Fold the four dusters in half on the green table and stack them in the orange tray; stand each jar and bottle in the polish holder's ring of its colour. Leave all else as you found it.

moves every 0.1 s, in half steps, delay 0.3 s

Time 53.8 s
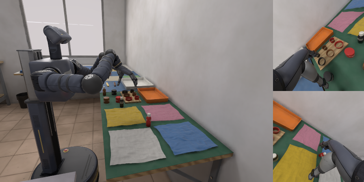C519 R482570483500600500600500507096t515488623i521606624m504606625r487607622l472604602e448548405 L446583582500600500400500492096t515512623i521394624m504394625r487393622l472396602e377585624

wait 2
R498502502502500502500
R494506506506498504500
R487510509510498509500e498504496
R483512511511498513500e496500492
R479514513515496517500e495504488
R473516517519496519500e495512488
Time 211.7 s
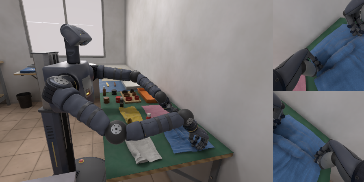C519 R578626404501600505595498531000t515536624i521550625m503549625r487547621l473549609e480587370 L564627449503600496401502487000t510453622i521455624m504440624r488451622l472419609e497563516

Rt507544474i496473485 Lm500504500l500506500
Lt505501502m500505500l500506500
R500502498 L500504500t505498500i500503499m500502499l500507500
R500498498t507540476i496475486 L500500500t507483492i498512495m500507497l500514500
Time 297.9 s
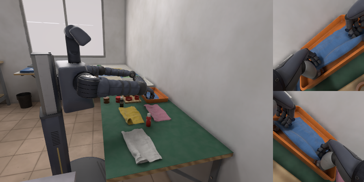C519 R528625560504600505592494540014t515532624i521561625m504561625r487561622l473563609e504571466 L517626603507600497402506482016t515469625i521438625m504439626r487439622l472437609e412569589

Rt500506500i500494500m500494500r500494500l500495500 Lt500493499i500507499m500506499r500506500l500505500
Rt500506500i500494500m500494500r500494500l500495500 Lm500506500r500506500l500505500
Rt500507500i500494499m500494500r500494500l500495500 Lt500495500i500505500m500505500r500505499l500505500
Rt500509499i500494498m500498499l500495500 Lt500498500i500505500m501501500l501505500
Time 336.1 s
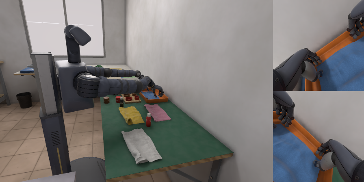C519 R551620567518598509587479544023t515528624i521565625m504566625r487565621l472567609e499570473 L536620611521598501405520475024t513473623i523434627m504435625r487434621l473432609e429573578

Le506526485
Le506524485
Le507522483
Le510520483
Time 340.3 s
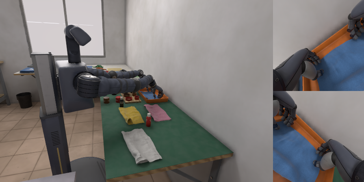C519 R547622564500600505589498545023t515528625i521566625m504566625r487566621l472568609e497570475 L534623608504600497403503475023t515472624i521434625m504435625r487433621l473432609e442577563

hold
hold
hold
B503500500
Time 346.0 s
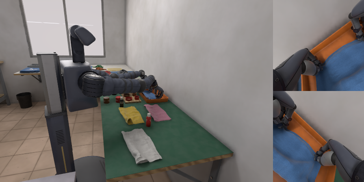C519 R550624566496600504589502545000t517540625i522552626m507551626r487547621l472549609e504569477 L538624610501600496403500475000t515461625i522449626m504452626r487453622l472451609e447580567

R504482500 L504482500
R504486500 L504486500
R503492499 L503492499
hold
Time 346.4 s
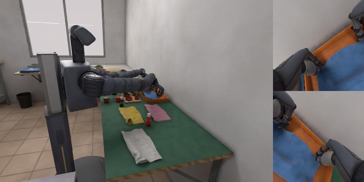C519 R551620567497600504589501545000t518542625i521549625m508551626r487547621l472549609e504567477 L539620611501600496403500475000t515461625i522449626m504452626r487453622l472451609e448576567

hold
L500500500
R500498500 L500498500
R500492500499500497500 L500492500
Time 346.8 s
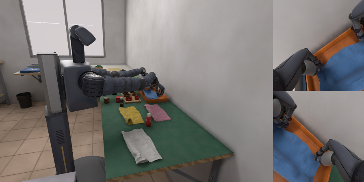C519 R552618567497600504589501545000t518542625i521549625m508551626r487547621l472549609e504566477 L539619611501600496403500475000t515461625i522449626m504452626r487453622l472451609e448575567

R500486500 L498486499501500498500
R498482499502500497500 L498480499
R498478499502500497500 L498480499499500497500
R498476499 L498476499
R498476499500500496500 L496476500501500498500
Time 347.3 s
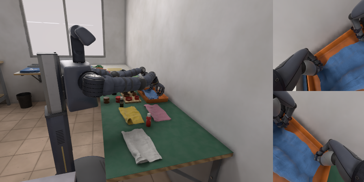C519 R552616567499600504589499545000t518542625i521549625m508551626r487547621l472549609e505566476 L539616611502600496403501475000t515461625i522449626m504452626r487453622l472451609e448576567

R496474500 L496474500502500497500
R497472498502500497500 L496472500500500496500
R497472498502500497500 L497472498500500496500
R494472499500500496500e508480491 L497470498
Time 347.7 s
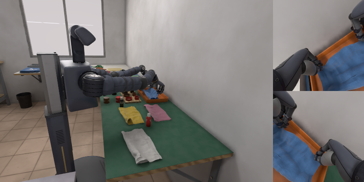C519 R551610566501600504589497545000t518542625i521549625m508551626r487547621l472549609e506564475 L539611611505600497403504475000t515461625i522449626m504452626r487453622l472451609e446577568

R492470498500500496500e510474492 L492470498502500497500
R490468497500500496500e510470487 L489468498500500496500
R488470497502500497500 L488470497500500496500
R486470496502500497500 L486470496500500496500
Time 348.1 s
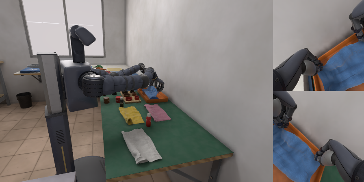C519 R550604566505600505589493545000t518542625i521549625m508551626r487547621l472549609e509560473 L538604610508600498403507475000t515461625i522449626m504452626r487453622l472451609e445579569

R487470495500500496500 L487472495502500497500
R487470495500500496500 L489470496502500497500
R488470497502500497500 L488470497500500496500
R490470497502500497500 L489470498500500496500
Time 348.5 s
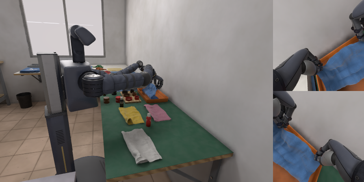C519 R548597565508599506589490545000t518542625i521549625m508551626r487547621l472549609e511555470 L535597610511599499404510475000t515461625i522449626m504452626r487453622l472451609e443582570

R492472498500500496500 L490472497502500497500m502514492
R492474498 L492472498502500497500
R492474498501500498500 L492474498499500497500
R494474499502500497500 L495476497499500497500
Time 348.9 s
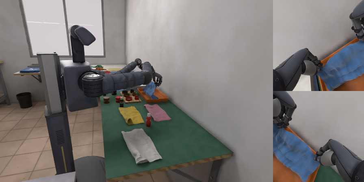C519 R545590565511599507589486544000t518542625i521550625m508551626r487547621l472549609e512553469 L533590609514599500404514475000t515461625i522449626m503452626r487453622l472451609e441582571

R494478499 L495476497502500497500
R494480499499500497500 L494478499
R497482498499500497500 L496482500499500497500
R496484500501500498500 L498484499
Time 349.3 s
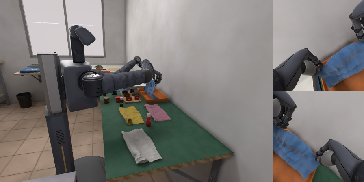C519 R544585564513599508588485544000t518542625i521550625m508551626r487547621l472549609e512550468 L532585608517599501405516475000t515461625i522449626m503452626r487453622l472451609e441582572

R498490499501500498500 L498492499
hold
hold
hold
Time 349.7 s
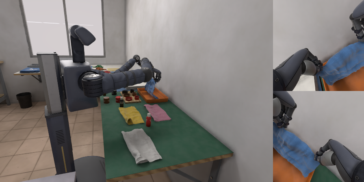C519 R543582564515599509588483544000t518542625i521550625m508551626r487547621l472549609e512549468 L531582608518598500405517475000t515461625i522449626m503452626r487453622l472451609e441581572

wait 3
R496504500 L495502497
R490506497499500502500e501494498 L490506497501500503500
R487508495498500503500 L488510497
R486508496500500504500 L486510496499500502500
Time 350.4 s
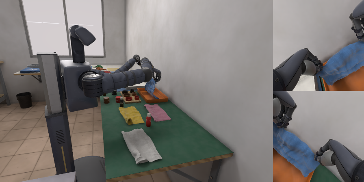C519 R543583564515599508588483544000t518542625i521550625m508551626r487547621l472549609e512549468 L531583608518598500405517475000t515461625i522449626m503452626r487453622l472451609e440582572

R484512495 L484510495498500503500
R484514495498500503500 L482512494
R482514494498500503500 L482514494500500504500
R480516495500500504500 L482516494500500504500
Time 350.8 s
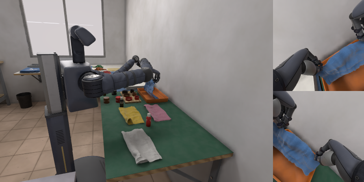C519 R540585563512599508588485544000t518542625i521550625m508551626r487547621l472549609e513549467 L528585607515599500404515475000t515461625i522449626m503452626r487453622l472451609e439585573

R482516494500500504500 L482516494498500503500
R482516494 L480518495498502503500
R482518494498500503500 L480518495500502504500
R480520495498500503500 L481518496500500504500
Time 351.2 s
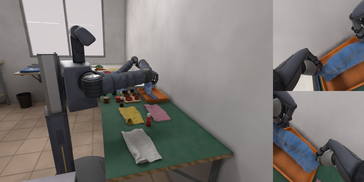C519 R536588562509599507589489544000t518542625i521550625m508551626r487547621l472549609e513551466 L524589606513599499404512474000t515461625i522449626m503452626r487453622l472451609e436588573

R481518496500500504500 L482518494498500503500
R482518494 L482520494498500503500
R484518495498500503500 L484518495
R484520495498500503500 L484518495499500502500
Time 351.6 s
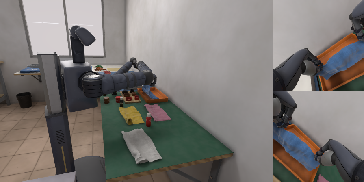C519 R531593561506600506589491545000t518542625i521550625m508551626r487547621l472549609e514553466 L519593605510600498404509475000t515461625i522449626m503452626r487453622l472451609e433592573

R484518495 L484518495498500503500
R487518495499500502500 L486518496
R489516496 L489516496501500503500
R489514496501500503500 L490516497
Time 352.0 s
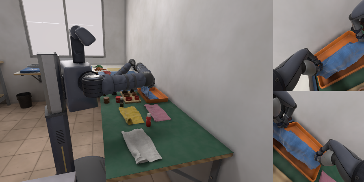C519 R528597560505600506589493545000t518542625i521550625m508551626r487547621l472549609e514556465 L515597604508600497403507475000t515461625i522449626m503452626r487453622l472451609e431596573

R490512497 L490512497499500502500
R492512498499500502500 L492510498
hold
L498502499
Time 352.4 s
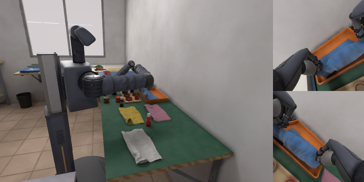C519 R526600559503600506589494545000t518542625i521550625m508551626r487547621l472549609e514558465 L513600603506600497403506475000t515461625i522449626m503452626r487453622l472451609e428599572

hold
hold
hold
hold
R505500503 L505504503
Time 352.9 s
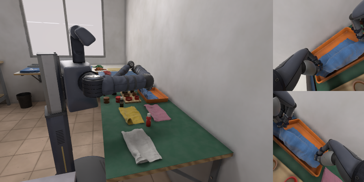C519 R525601559503600505589495545000t518542625i521550625m508551626r487547621l472549609e514558465 L513601603506600497403505475000t515461625i522449626m503452626r487453622l472451609e428599572

R511502504501500498500 L513504505
R515504506 L518504506501500498500
R520506505e499492502 L519504504
R520504505501500498500e499492502 L519504504
R519504507e497502505 L518504506501500498500
R519510507499500497500 L519508507
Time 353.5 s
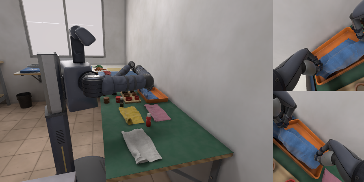C519 R528602560503600506589494545000t518542625i521550625m508551626r487547621l472549609e514558465 L515602604507600497403506475000t515461625i522449626m503452626r487453622l472451609e430598572

R522510506 L521510508501500498500
R522510506501500498500 L522510506
R521510508502500497500 L522510506499500497500
R521512508 L521512508500500496500
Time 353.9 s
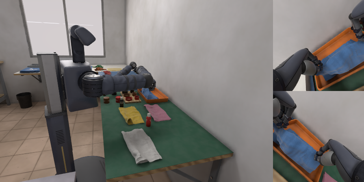C519 R532603561505600505589493545000t518542625i521550625m508551626r487547621l472549609e513558466 L520603606508600498403507475000t515461625i522449626m503452626r487453622l472451609e432596571

R521514508501500498500 L519514507
R521516508501500498500 L519516507502500497500
R521518508502500497500 L521518508
R522520506 L519520507501500498500
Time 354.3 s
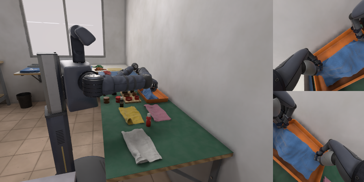C519 R537606563507600506589491545000t518542625i521550625m508551626r487547621l472549609e512560468 L525606607510600498404509475000t515461625i522449626m503452626r487453622l472451609e434594570

R519522507501500498500 L518520506502500497500
R518522506501500498500 L518520506
R518522506500500496500 L518522506
R518522506 L516520505
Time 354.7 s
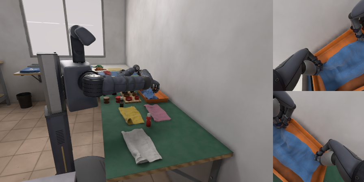C519 R542610565508599507589490544000t518542625i521550625m508551626r487547621l472549609e511563469 L529610609511599499404510475000t515461625i522449626m503452626r487453622l472451609e436594569

R516522505 L514522504
R515520506 L513520505
R516520505 L513520505501500498500
R512520503 L511520504
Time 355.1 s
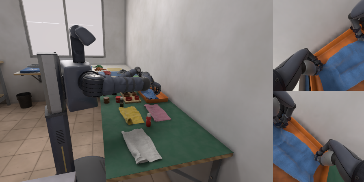C519 R546615566510599507589488545000t518542625i521550625m508551626r487547621l472549609e509565471 L533615610512599499404511475000t515461625i522449626m503452626r487453622l472451609e438592568

R510518503 L508520502
R507518504 L506518501
R503518502 L504516500
R502516501501500503500 L502514501499500502500
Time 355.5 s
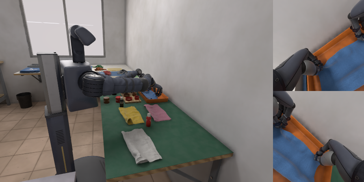C519 R549620567510599507589488545000t518542625i521550625m508551626r487547621l472549609e507568473 L536620611513599499404512475000t515461625i522449626m503452626r487453622l472451609e440591568

R501512498500500504500 L500514500498500503500
R501508498
L500502500
hold
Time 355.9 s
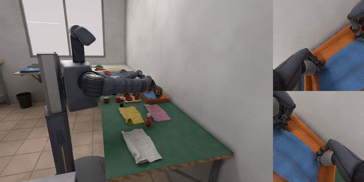C519 R550623568509599507589489545000t518542625i521550625m508551626r487547621l472549609e506569474 L536623611512599499404511475000t515461625i522449626m503452626r487453622l472451609e440590567

hold
Rt504544473i497475487r500501500
Rt502531483i498485493m497494495r500506501l499505501 Lt504466482i498516492m501505495r500494501l499494501
Rt499504496i500505500m498507499r499514501l499513501 Lt501493495i499497498m500487500r499483501l498485501
Rt497482500i500519500m498515499r499521500l499520501 Lt500515499i500483500m500479500r500479501l500479500
Rt498475501i499515499m499519500r500516500l501520499 Lt501519500i503481499m501482500r500481499
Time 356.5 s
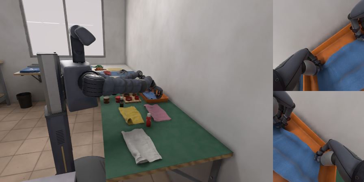C519 R550624568508599507589490545000t518542625i521550625m508551626r487547621l472549609e506569474 L536624611511599498404510475000t515461625i522449626m503452626r487453622l472451609e441590567

Ri499516500m499516501r501509499l501512499 Lt501521501i502482500m502485500r501489499
Rt500490500i499508500m499508501r501506500l502506499 Lt500509501i501493500m501494500l501494500
Rt500499500m499502500 Lt500502500i500499500
hold
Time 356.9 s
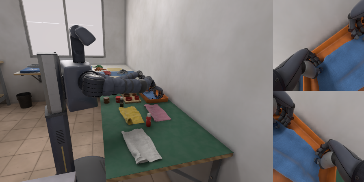C519 R550624568508599507589490545025t515526625i522565625m505567625r487567622l471570610e506569474 L536624611511599498404510475026t515473624i521432625m503433625r487431622l472431609e441590567

Rt500501500m500499500
Rr500501500
hold
R500498500
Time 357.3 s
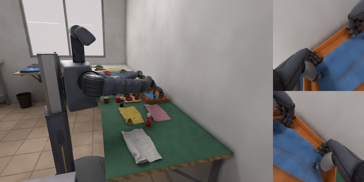C519 R550624568508599507589490545034t515522624i521571625m504572626r487572622l473574609e506569474 L536624611511599498404510475035t515478624i521428625m504428625r488428622l472426610e441590567

L500498500
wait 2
R500498500 L500498500
R500494500 L500494500
R500490500 L500490500
R500488500 L500488500
R498486499 L499486497
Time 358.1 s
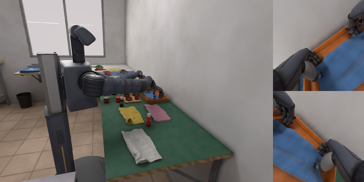C519 R550624568508599507589490545034t515522624i521571625m504572626r487572622l473574609e506569474 L536624611511599498404510475035t515478624i521428625m504428625r488428622l472426610e441590567

R498484499e505482499 L499484497
R500480500e504484498 L500482500
R500480500e503490499 L500480500
R500480500 L500480500
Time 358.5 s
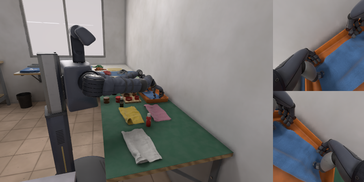C519 R550621568508599507589490545034t515522624i521571625m504571626r487572622l473574609e507567474 L536620611511599499404510475035t515478624i521428625m504428625r488428622l472426610e441589568

R500478500 L500478500
R501476498 L500476500
R501476498 L500476500
R500478500 L500478500
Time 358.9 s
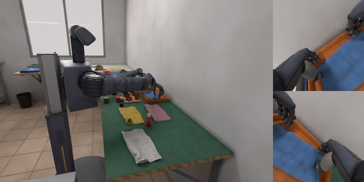C519 R550616568508599507589490545034t515522624i521571625m504571626r487572622l473574609e507565474 L536617611511599498404510475035t515478624i521428625m504428625r488428622l472426610e441587568

R500486500 L498486499
hold
hold
hold
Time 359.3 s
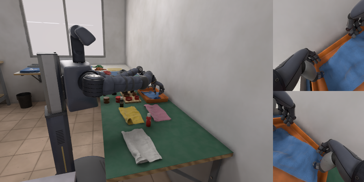C519 R550612568508599507589490545034t515522624i521571625m504571626r487572622l473574609e508563474 L536612611511599499404510475035t515478624i521428625m504428625r488428622l472426610e442586569

R500506500
R501510498
R501514498
R504516498
R504518498501500498500
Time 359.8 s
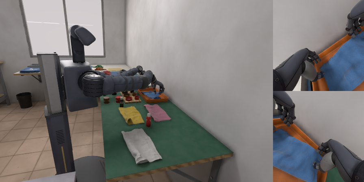C519 R550612568508599507589490545034t515522624i521571625m504571626r487572622l473574609e508563474 L536612611511599499404510475035t515478624i521428625m504428625r488428622l472426610e442586569

R501520498
R501522498499500497500
R501522498
R501520498
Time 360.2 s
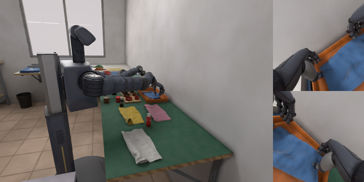C519 R551616567509599507589489545034t515522624i521571625m504571626r487572622l473574609e508565473 L536612611511599498404510475035t515478624i521428625m504428625r488428622l472426610e442586569

R501520498501500498500
R501520498
R501518498501500498500
R500514500
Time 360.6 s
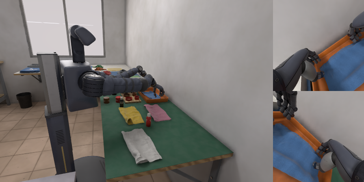C519 R551621567510599507589488545034t515522624i521571625m504571626r487572622l473574609e507568473 L536612611511599498404510475035t515478624i521428625m504428625r488428622l472426610e442586569

R500510500
R500506500
hold
hold
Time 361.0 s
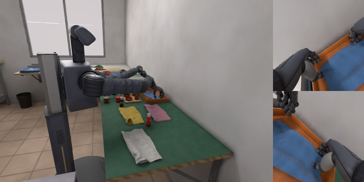C519 R551625567511599508589487545034t515522624i521571625m504571626r487572622l473574609e507570473 L536612611511599498404510475035t515478624i521428625m504428625r488428622l472426610e442586569

R500502500499500497500t500499500i500501500m500501500r500501500l500501500
R500502500500500496500t500497500i500502500m500502500r500502500l500502500
R500502500503500495500i500502500
R500502500503500495500t501495500i500503500m500503500r500503500l500503500
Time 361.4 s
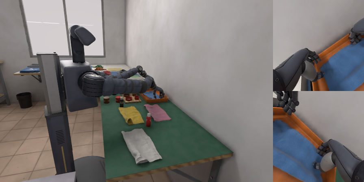C519 R551625567512599507588486545034t515522624i521571625m504571626r487572622l473574609e507570473 L536612611511599499404510475035t515478624i521428625m504428625r488428622l472426610e442586569

R499502502501500494500t501495500
R499502502501500491500t501493500i500504500m500503500r500503500l500504500
R497500501502500492500e505494496
R497500501502500492500t501492501i500504500m500504500r500503500l500504500
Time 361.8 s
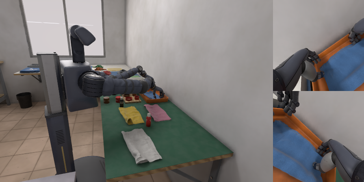C519 R552624567516598509588482544040t515520624i521574625m504575626r487575622l473577609e507570472 L536612611511599499404510475035t515478624i521428625m504428625r488428622l472426610e442586569

R497500501503500490500t501492501r500503500
R497500501503500490500t501491501i500503500m500504500r500504500l500503500
R497502501503500488500t501491500i500503500l500503500
R497502501503500488500t501491500i500504500m500503500r500504500l500504500e500512496
